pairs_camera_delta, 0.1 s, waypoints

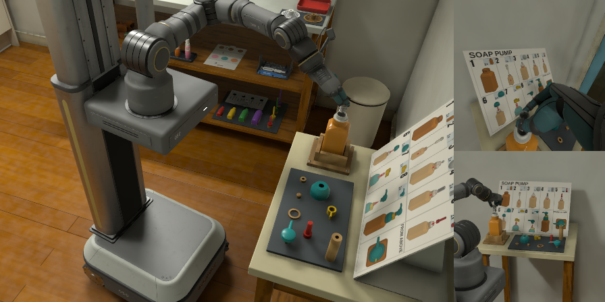R 296 -125 1055, 61 52 60, 15 67 -73, 8, tips 13 23 105, 14 48 106, 6 38 54. Base. Camera 812, 3 -74 -68

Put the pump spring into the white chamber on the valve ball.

position x=+0 y=+14 z=+11 rotation rx=-0.1 ry=+0.0 rz=-0.1 grip=-8 thumb thumb_x=+0 thumb_y=+10 thumb_z=-2 index index_x=+1 index_y=-10 index_z=-3 middle middle_x=+0 middle_y=+0 middle_z=+0 | base forward=+0 left=+0 turn_left=+0.0
